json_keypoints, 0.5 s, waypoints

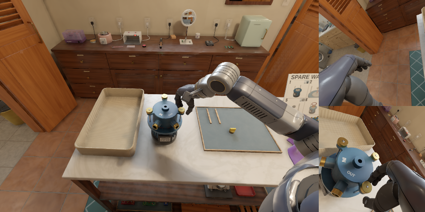R 495 -197 204, 0 -1 -100, 93 36 0, 32, tips 14 23 125, 21 69 125, 7 71 125, -10 40 66, -22 39 59. L 378 438 309, 0 1 -100, -94 -35 -1, 96, tips 15 12 123, 21 -106 124, 4 -106 125, -13 -107 122, -28 -104 102. Base. Head -12 45. Camera 100 -9 638, 70 -15 -70, -21 -98 0
{"right": {"points": [494.8, -195.6, 323.7, 470.9, -206.7, 203.7, 519.3, -187.8, 203.6], "thumb": [14.4, 23.1, 124.8], "index": [21.5, 69.5, 124.8], "middle": [6.6, 70.5, 125.3], "ring": [-9.7, 39.8, 65.6], "little": [-21.5, 39.1, 59.2]}, "left": {"points": [378.0, 437.0, 429.0, 324.1, 417.6, 308.7, 432.9, 457.8, 309.4], "thumb": [15.0, 12.0, 123.1], "index": [21.1, -105.7, 124.2], "middle": [4.0, -106.2, 125.3], "ring": [-12.5, -106.9, 121.5], "little": [-28.1, -104.4, 102.2]}, "base": [0.0, 0.0, 0.000], "head": [-0.208, 0.787]}

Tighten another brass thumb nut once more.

{"right": {"points": [491.7, -188.5, 323.5, 475.8, -208.6, 203.3, 508.7, -167.4, 203.7], "thumb": [14.2, 23.0, 123.9], "index": [23.5, 70.9, 124.9], "ring": [-9.7, 40.3, 65.3], "little": [-21.6, 38.8, 58.5]}, "left": {"points": [377.8, 441.1, 427.7, 323.0, 421.9, 307.7, 432.2, 461.1, 307.7]}, "base": [-0.3, 0.3, 0.001]}
